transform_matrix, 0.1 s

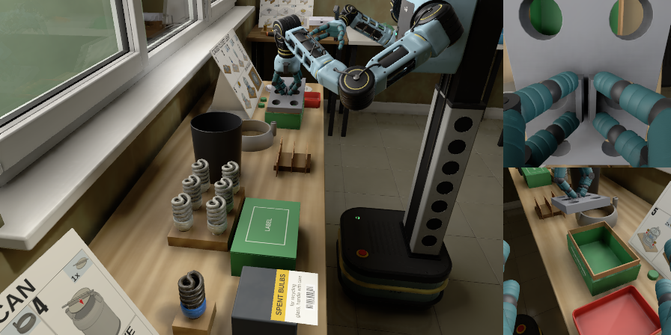R 357 -245 1019, 41 86 -30, 90 -43 0, 112, tips 19 -66 131, 19 66 131, -19 66 131, -19 -66 131. L 480 93 929, -2 -29 -96, -100 3 1, 10, tips 19 12 131, 19 -14 131, -19 -14 131, -19 12 131. Base. Camera 402 1391 1373, 13 -85 -51, -99 -15 0
right matrix: 0.130 0.905 0.405 0.357 0.276 -0.426 0.862 -0.245 0.952 0.000 -0.305 1.019; gripper: 0.112; thumb: 0.019 -0.066 0.131; index: 0.019 0.066 0.131; middle: -0.019 0.066 0.131; ring: -0.019 -0.066 0.131
left matrix: -0.029 -0.999 -0.021 0.480 -0.956 0.034 -0.291 0.093 0.292 0.012 -0.956 0.929; gripper: 0.010; thumb: 0.019 0.012 0.131; index: 0.019 -0.014 0.131; middle: -0.019 -0.014 0.131; ring: -0.019 0.012 0.131
base: 0.000 0.000 0.000

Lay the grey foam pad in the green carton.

right matrix: 0.130 0.905 0.405 0.357 0.276 -0.425 0.862 -0.245 0.952 0.000 -0.305 1.019
left matrix: -0.033 -0.999 -0.002 0.486 -0.989 0.033 -0.141 0.025 0.141 -0.002 -0.990 0.911; gripper: 0.000; thumb: 0.019 -0.002 0.125; index: 0.019 0.009 0.119; middle: -0.019 0.008 0.120; ring: -0.019 -0.008 0.121
